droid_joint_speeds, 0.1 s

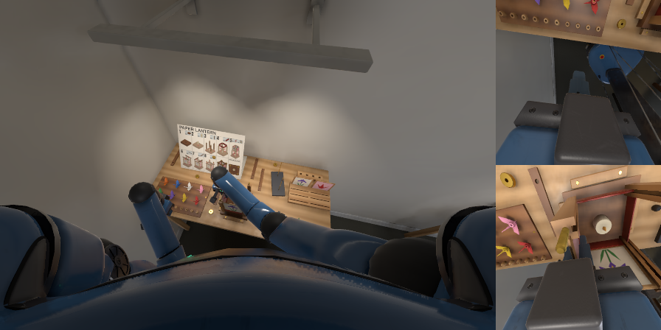R joints -43 25 61 0 -86 56, 445 123 118, 0 0 -100, -22 -97 0, 8. L joints 31 -10 123 0 -112 -47, 319 360 217, 0 1 -100, -28 -96 0, 0. Torso joints 839. Base. Camera 100 0 965, 54 0 -84, 0 -100 0

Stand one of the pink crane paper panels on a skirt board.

[0.00, 0.04, -0.11, 0.00, 0.05, 0.00, 0.76, 0.00, 0.01, -0.01, 0.00, 0.00, 0.00, 1.00, 0.000, 0.000, 0.000, 0.00]
